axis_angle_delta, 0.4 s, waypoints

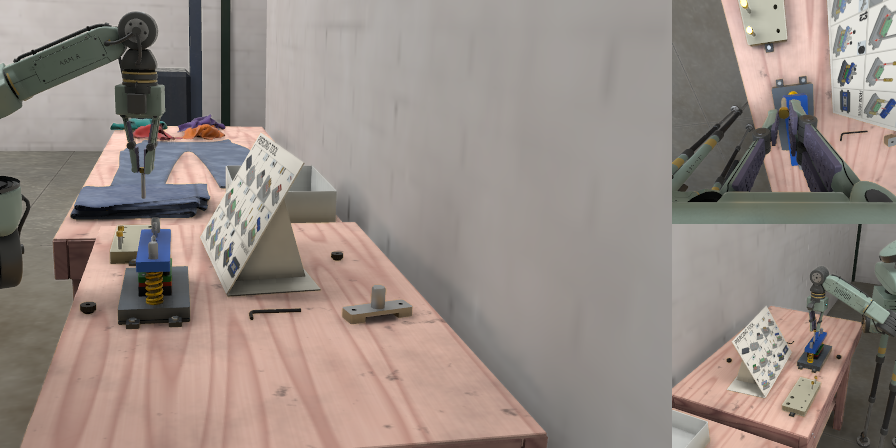R 561 214 237, 0 1 -100, 86 -51 0, 12. Base. Camera 48 -1152 497, 56 79 -25, 82 -57 4

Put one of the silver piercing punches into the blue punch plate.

position: -1.7 -8.6 -1.5; rotation: -0.21 0.12 -0.97 2.2; gripper: 0.8
base: 0.0 0.0 0.0
